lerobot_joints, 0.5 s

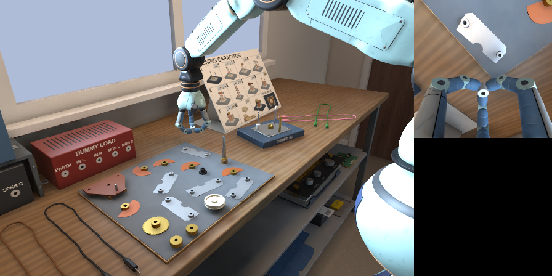R joints -2 54 66 0 53 -20, 622 21 851, 0 0 -100, 92 39 0, 11, tips 0 -14 131, 12 7 131, -12 6 131. Torso joints 286. Base. Camera -57 641 1234, 64 -65 -40, -72 -69 -3
{"j1.pos": -1.9, "j2.pos": 54.0, "j3.pos": 65.9, "j4.pos": -0.5, "j5.pos": 53.0, "j6.pos": -20.5, "grip.pos": 8, "thumb_x.pos": 0.0, "thumb_y.pos": -13.7, "thumb_z.pos": 131.2, "index_x.pos": 11.9, "index_y.pos": 7.4, "index_z.pos": 131.2, "middle_x.pos": -11.9, "middle_y.pos": 6.1, "middle_z.pos": 131.2, "t1.pos": 286.3, "forward.pos": 0.0, "left.pos": 0.0, "turn_left.pos": 0.0}

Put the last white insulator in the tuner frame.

{"j1.pos": 9.0, "j2.pos": 42.2, "j3.pos": 81.0, "j4.pos": 1.2, "j5.pos": 50.2, "j6.pos": -23.9, "grip.pos": 0, "thumb_x.pos": 0.0, "thumb_y.pos": -5.0, "thumb_z.pos": 125.5, "index_x.pos": 0.2, "index_y.pos": 0.3, "index_z.pos": 122.8, "middle_x.pos": 0.2, "middle_y.pos": 0.1, "middle_z.pos": 122.9, "t1.pos": 286.2, "forward.pos": -0.1, "left.pos": 0.0, "turn_left.pos": 0.0}
